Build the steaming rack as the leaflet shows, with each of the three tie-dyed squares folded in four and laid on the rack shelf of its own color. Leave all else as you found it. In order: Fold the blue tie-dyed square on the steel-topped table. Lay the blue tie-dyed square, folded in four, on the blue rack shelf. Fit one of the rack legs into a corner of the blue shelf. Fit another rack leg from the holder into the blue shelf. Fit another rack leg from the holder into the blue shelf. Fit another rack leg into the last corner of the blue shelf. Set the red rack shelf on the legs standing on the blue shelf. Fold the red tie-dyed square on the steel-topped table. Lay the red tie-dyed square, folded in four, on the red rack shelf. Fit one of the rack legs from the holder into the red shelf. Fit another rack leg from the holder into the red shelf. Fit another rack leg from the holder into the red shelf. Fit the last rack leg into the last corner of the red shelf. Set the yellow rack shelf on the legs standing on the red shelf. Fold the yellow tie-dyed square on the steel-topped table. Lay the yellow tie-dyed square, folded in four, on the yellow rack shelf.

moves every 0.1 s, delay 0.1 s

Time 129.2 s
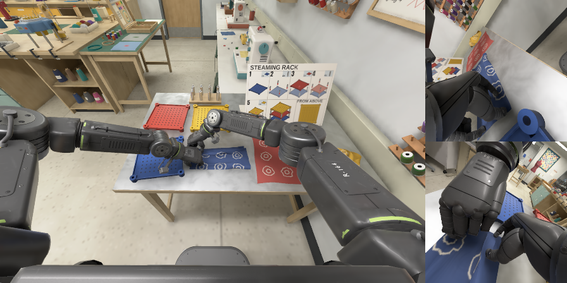C550 R481637350500599484400501505017t512519604i512560605m505537562r492534555l482533550e555573310 L481637333500598518400501494016t512481604i512440605m505464562r492467555l482467550e403553299 E500550

Li501500500
R501503499t501500500
hold
hold
R501502499
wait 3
Rt500504500i500495500 Lt501495500i500504500
hold
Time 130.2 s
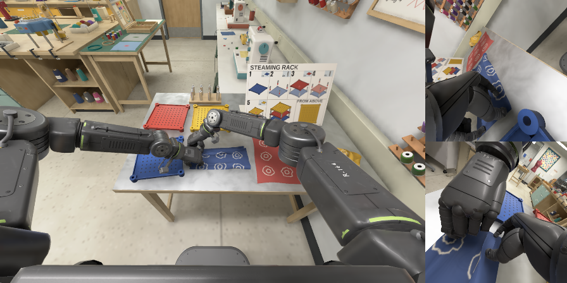C550 R481637350500599484400501505016t513519604i512560605m505537562r492534555l482533550e555573310 L481637334500598518400501494017t512481604i513440605m505464562r492467555l482467550e403553299 E500550

R500502498t500504500i500495500 Lt500495500i499505500
Rt500504500i501495500 Lt501495500i500505500
Rt500504500i501495500 Lt500495500i500505500
Rt500505500i501494500 Lt501495500i501506500
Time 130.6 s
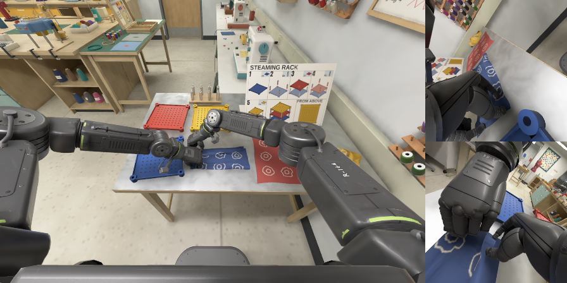C550 R481637350500599484400501505011t513522605i513554606m505537562r492534555l482533550e555573310 L481637334500598518400501494011t512478605i512445606m505464562r492467555l482467550e403553299 E500550

Ri500494500 Lt501494500i501506500
Rt499505500i500494500 Lt501494500i501507500
Rt499506500i500494500 Lt501495500i501507500
Rt500507499i501493499 Lt500494499i501508499
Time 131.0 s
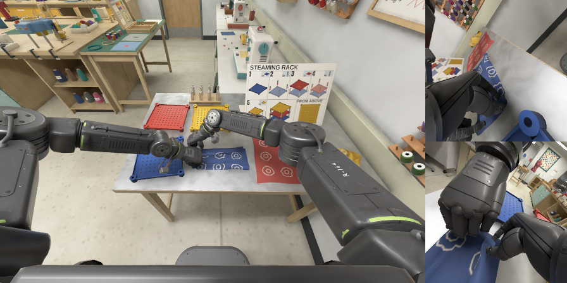C550 R481637350500599484400501505006t513524605i513549606m505537562r492534555l482533550e555573310 L481637334500598518400501494002t512471605i513450607m505464562r492467555l482467550e403553299 E500550

R500502499t500502499i502492498 L499503499t500494499i501509498
Ri502491497 Lt500494500i501509498
Rt500507498i501493498 Lt501494500
Rt500513497i501490496m500500498r500500499l500500499 Lt501497499i501503499
